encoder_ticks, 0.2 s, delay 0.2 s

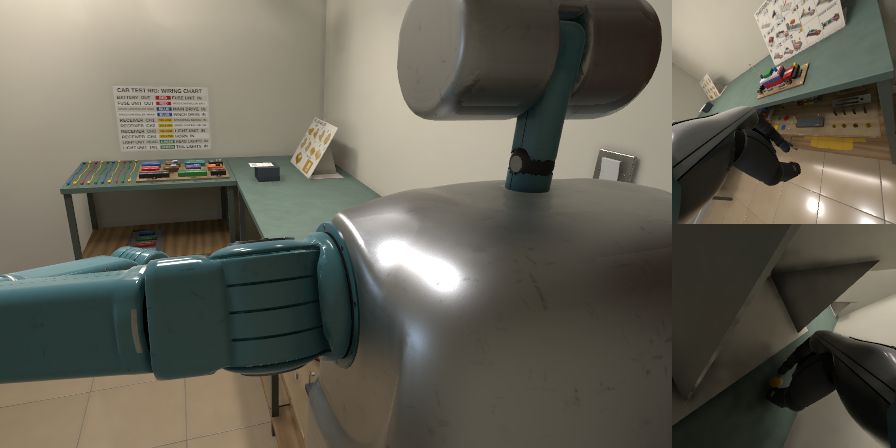R joints 35 40 -10 60 51 -51 -39, 574 -506 16, 11 -22 -97, 95 31 4, 14, tips 15 26 124, 15 67 125, 7 44 75. L joints 69 74 -82 115 80 -40 -6, 436 276 108, 0 -1 -100, -70 71 -1, 11, tips 15 -29 124, 15 -64 125, 7 -44 74. Torso joints 363. Base. Camera -263 300 600, 88 -32 -35, -33 -94 4
2441,2508,1939,2731,2627,1470,1608,14,15,26,124,15,67,125,7,44,75,2834,2888,1114,3353,2958,1591,1985,11,15,-29,124,15,-64,125,7,-44,74,363,0,0,2048

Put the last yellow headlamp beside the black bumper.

2441,2507,1939,2730,2627,1470,1607,6,15,32,124,15,62,125,7,44,75,2834,2888,1114,3352,2958,1590,1985,10,15,-29,124,15,-65,125,7,-44,74,363,0,0,2048
